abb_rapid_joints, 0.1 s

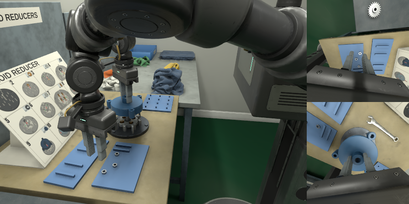R joints 110 -8 -114 77 -68 25 -52, 539 23 980, 0 0 -100, 73 -68 0, 33. L joints 117 40 -126 105 -67 15 45, 520 330 967, 0 0 -100, 96 -29 0, 26. Torso joints 722. Base. Camera 300 713 1306, 17 -89 -43, -98 -19 0
T_ROB_R: MoveAbsJ [110.3,-7.5,-114.3,77.2,-68.0,25.5,-51.8], vmax, fine, tool0;
T_ROB_R: g_MoveTo 32.6;
T_ROB_L: MoveAbsJ [116.9,39.5,-126.3,104.6,-67.3,15.0,45.0], vmax, fine, tool0;
T_ROB_L: g_MoveTo 26.2;
Set_torso [721.5];
Set_base [0.0,0.0,0.0];

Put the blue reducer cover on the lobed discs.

T_ROB_R: MoveAbsJ [110.0,-7.4,-114.5,77.3,-67.9,25.1,-51.8], vmax, fine, tool0;
T_ROB_R: g_MoveTo 20.5;
T_ROB_L: MoveAbsJ [116.9,39.5,-126.3,104.7,-67.4,15.0,45.0], vmax, fine, tool0;
